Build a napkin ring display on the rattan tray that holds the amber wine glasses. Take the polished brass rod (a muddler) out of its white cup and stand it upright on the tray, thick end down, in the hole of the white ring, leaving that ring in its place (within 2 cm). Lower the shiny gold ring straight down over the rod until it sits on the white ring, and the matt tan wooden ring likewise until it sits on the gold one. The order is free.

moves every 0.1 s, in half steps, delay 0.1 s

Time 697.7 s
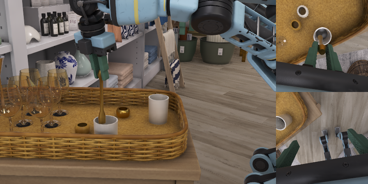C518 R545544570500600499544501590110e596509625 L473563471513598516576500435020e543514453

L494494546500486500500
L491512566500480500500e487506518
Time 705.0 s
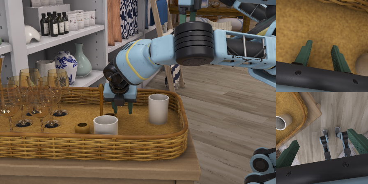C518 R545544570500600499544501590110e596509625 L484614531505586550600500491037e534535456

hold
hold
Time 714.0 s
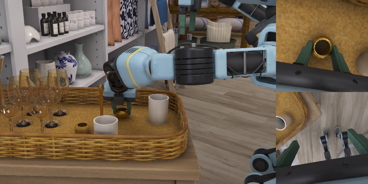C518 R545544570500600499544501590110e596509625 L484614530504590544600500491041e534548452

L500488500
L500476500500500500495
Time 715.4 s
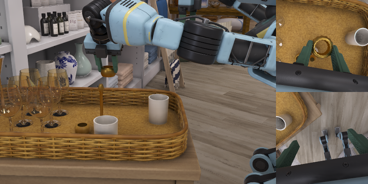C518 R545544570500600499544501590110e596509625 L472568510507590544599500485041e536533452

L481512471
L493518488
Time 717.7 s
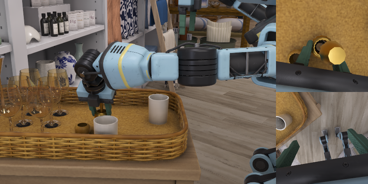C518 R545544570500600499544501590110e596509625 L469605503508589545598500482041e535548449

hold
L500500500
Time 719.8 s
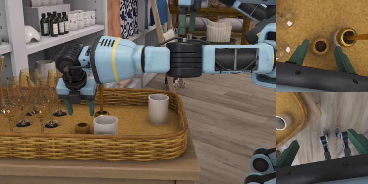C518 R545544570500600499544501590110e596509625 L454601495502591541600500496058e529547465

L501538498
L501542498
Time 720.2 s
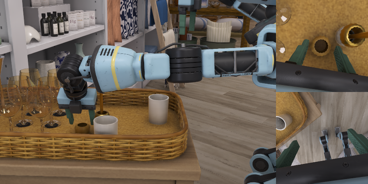C518 R545544570500600499544501590110e596509625 L454609494502591541600500496058e529551465

L501520503500500500495
L500510500
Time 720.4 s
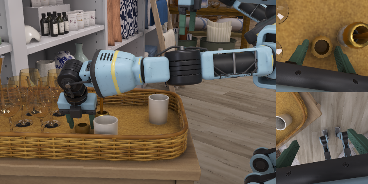C518 R545544570500600499544501590110e596509625 L454612494502591541600500496058e529553466

L501506498
L500504500500500500495
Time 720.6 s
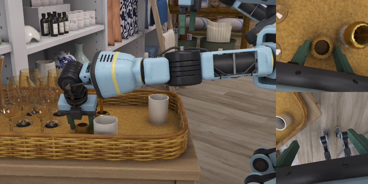C518 R545544570500600499544501590110e596509625 L454613494502591541600500496053e529553466

hold
L500500500500500500495
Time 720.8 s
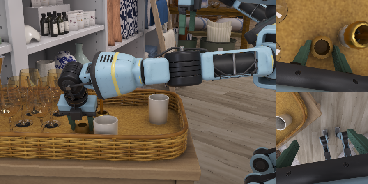C518 R545544570500600499544501590110e596509625 L454614494502591541600500496048e529553466

hold
L498500499500500500495
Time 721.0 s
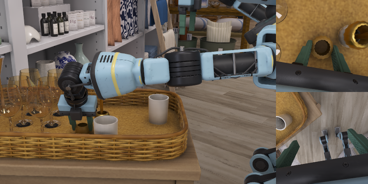C518 R545544570500600499544501590110e596509625 L454614494502591541600500495043e529554466

hold
L500500500
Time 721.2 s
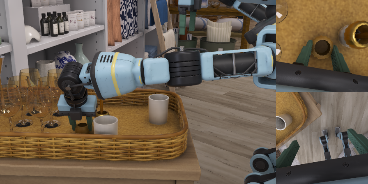C518 R545544570500600499544501590110e596509625 L454614494502591541600500496041e529554466

hold
L500500500500500500495
L500498500
L500490500
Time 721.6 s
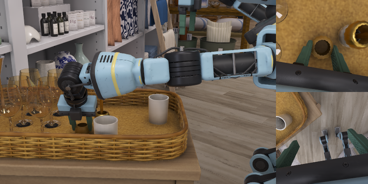C518 R545544570500600499544501590110e596509625 L454614494502591541600500495041e529554466

L500478500
L500460500
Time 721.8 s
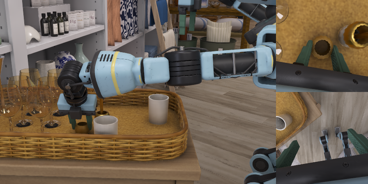C518 R545544570500600499544501590110e596509625 L454612494502591541600500496041e529553466

L501440498
L501420498
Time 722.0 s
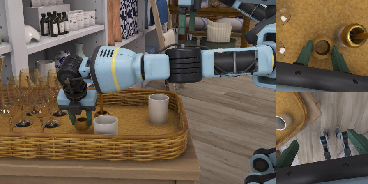C518 R545544570500600499544501590110e596509625 L454607494502591541600500496041e529551465

L502406501
L502398501
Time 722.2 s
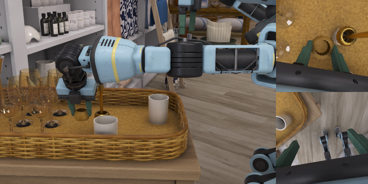C518 R545544570500600499544501590110e596509625 L454598494502591541600500496041e529547464

L502400501
L505406503
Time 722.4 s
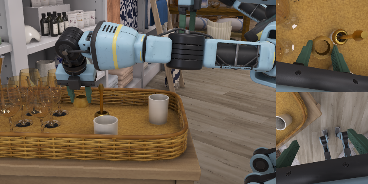C518 R545544570500600499544501590110e596509625 L454589494502591541600500496041e530542465

L509414504
L516434508500498500500
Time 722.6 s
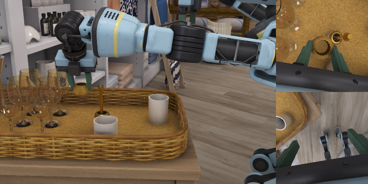C518 R545544570500600499544501590110e596509625 L455577494502591541600500496041e530537467

L524456514
L538466518500498500500
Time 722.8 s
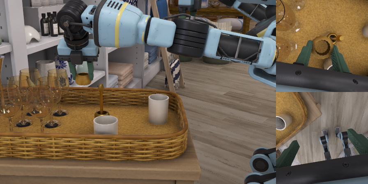C518 R545544570500600499544501590110e596509625 L456571495502591541600500496041e531533466

L547470522500498500500e525488439
L549476523500496500500e521498446
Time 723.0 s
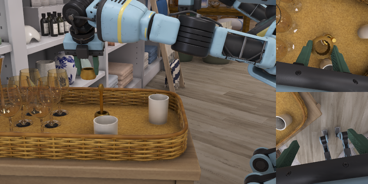C518 R545544570500600499544501590110e596509625 L461567498501591541600500497041e533531459

L541484522e519500460
L528504516
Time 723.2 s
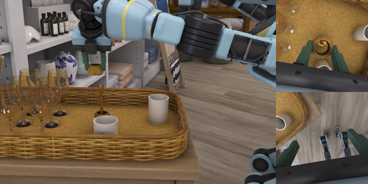C518 R545544570500600499544501590110e596509625 L465565500500591541600500499041e536530453

L514522507
L505530503
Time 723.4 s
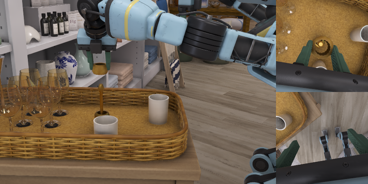C518 R545544570500600499544501590110e596509625 L469565502500591541600500499041e537531450

L500524500
L500512500
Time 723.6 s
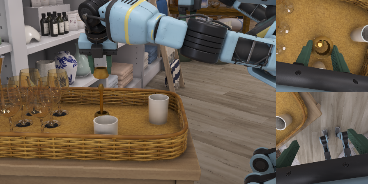C518 R545544570500600499544501590110e596509625 L469569502500591541600500499041e538532449

L500504500
hold
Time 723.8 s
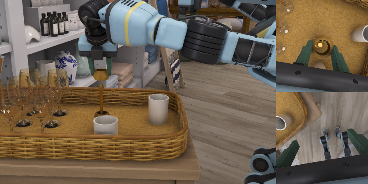C518 R545544570500600499544501590110e596509625 L469570502500591541600500499041e538532448

hold
L499510502
L499520502
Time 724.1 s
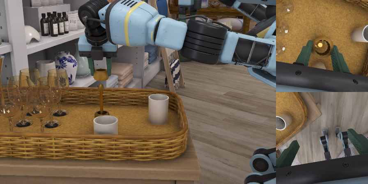C518 R545544570500600499544501590110e596509625 L469570502500591541600500499041e538532449

L499532502
L499540502
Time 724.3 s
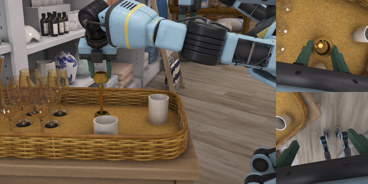C518 R545544570500600499544501590110e596509625 L469573502500591541600500499041e537533448

L499544502
L500544500
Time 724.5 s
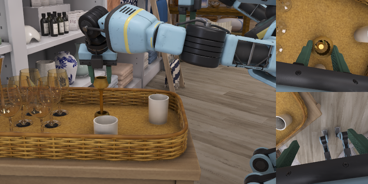C518 R545544570500600499544501590110e596509625 L469577503501591541600500499041e537535448

L500544500
L500544500
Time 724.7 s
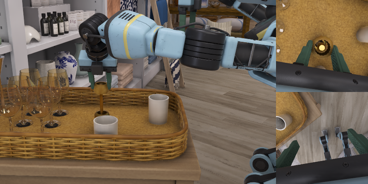C518 R545544570500600499544501590110e596509625 L469582503500591541600500499041e537536447

L500538500503498499500
L500534500504498500500
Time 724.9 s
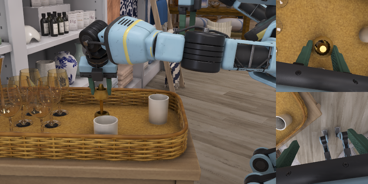C518 R545544570500600499544501590110e596509625 L469586503500591541600500499041e537538447

L500534500506500501500
L502536501509500500500
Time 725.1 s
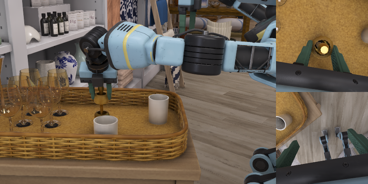C518 R545544570500600499544501590110e596509625 L469590503500590543600500500041e538540446

L500534500
L500528500
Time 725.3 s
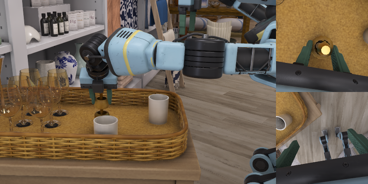C518 R545544570500600499544501590110e596509625 L469595502500589545600500500041e538542445

L499520502
L499512502500500500527
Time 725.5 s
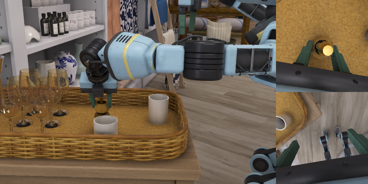C518 R545544570500600499544501590110e596509625 L469597503500589545600500500041e538543445

L500508500
hold
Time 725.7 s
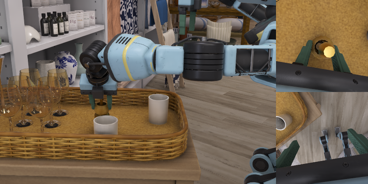C518 R545544570500600499544501590110e596509625 L469599503500589546600500500050e538543445

hold
hold
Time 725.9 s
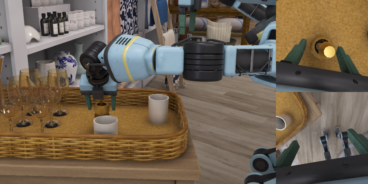C518 R545544570500600499544501590110e596509625 L469599503500589546600500500068e538543445

hold
L499490497
L500476496
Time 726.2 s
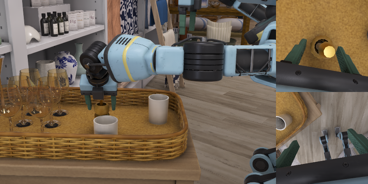C518 R545544570500600499544501590110e596509625 L469599503500589546600500500068e538543445

L500456491
L500438487
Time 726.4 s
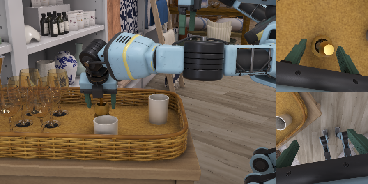C518 R545544570500600499544501590110e596509625 L469596502500589546600500500068e538543445

L499420475e508478493
L500408467e508480493
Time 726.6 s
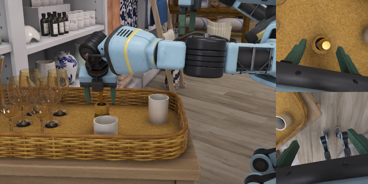C518 R545544570500600499544501590110e596509625 L469590501500589546600500500068e539540444

L499402460
L500406458
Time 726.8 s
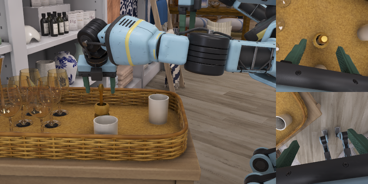C518 R545544570500600499544501590110e596509625 L469580497500589546600500500068e539538443

L499420464
L499434471
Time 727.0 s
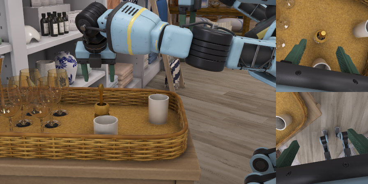C518 R545544570500600499544501590110e596509625 L469569493500589546600500500068e540534443

L499454479497502501500
L501474489
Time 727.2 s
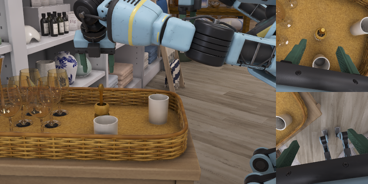C518 R545544570500600499544501590110e596509625 L469562489500589546600500500068e540531444

L500488496500500500500
hold
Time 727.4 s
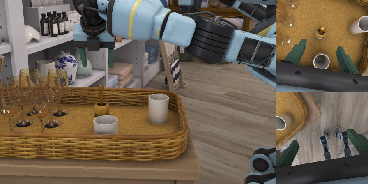C518 R545544570500600499544501590110e596509625 L469559488500589545600500499068e540530445

hold
L500500500
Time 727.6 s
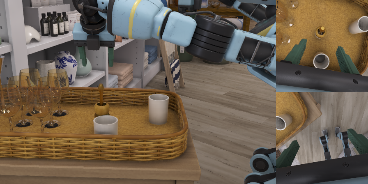C518 R545544570500600499544501590110e596509625 L469558488500589545600500499068e540530445

hold
hold
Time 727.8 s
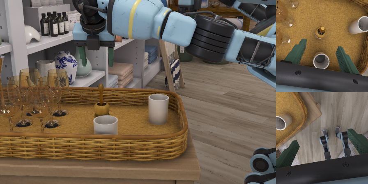C518 R545544570500600499544501590110e596509625 L469558488500589545600500499068e540530445

hold
hold
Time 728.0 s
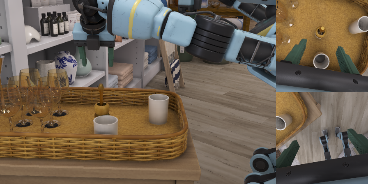C518 R545544570500600499544501590110e596509625 L469558488500589545600500499068e540530445

hold
hold
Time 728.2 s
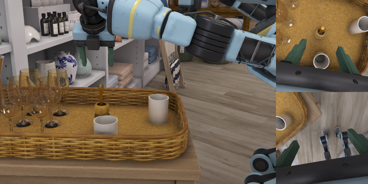C518 R545544570500600499544501590110e596509625 L469558488500589545600500499068e540530445

hold
hold
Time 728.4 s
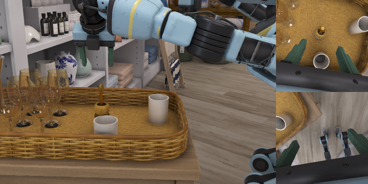C518 R545544570500600499544501590110e596509625 L469558488500589545600500499068e540530445

done
